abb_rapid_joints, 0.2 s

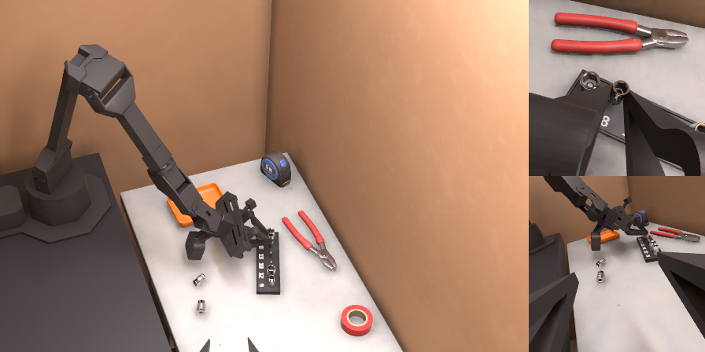R joints 61 22 137 170 63 0, 261 -40 916, 34 94 -10, 94 -33 7, 66. L joints 44 19 129 -110 29 -42, 439 233 840, 75 -10 -65, -13 -99 0, 11. Camera -40 -870 2215, 28 65 -70, 93 -36 3
T_ROB_R: MoveAbsJ [61.1,21.6,137.5,170.1,63.5,-0.2], vmax, fine, tool0;
T_ROB_R: g_MoveTo 66.0;
T_ROB_L: MoveAbsJ [43.8,18.5,128.9,-109.9,28.5,-42.4], vmax, fine, tool0;
T_ROB_L: g_MoveTo 11.2;

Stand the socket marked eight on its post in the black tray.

T_ROB_L: MoveAbsJ [43.8,19.1,128.8,-110.3,28.6,-41.9], vmax, fine, tool0;
T_ROB_L: g_MoveTo 1.2;
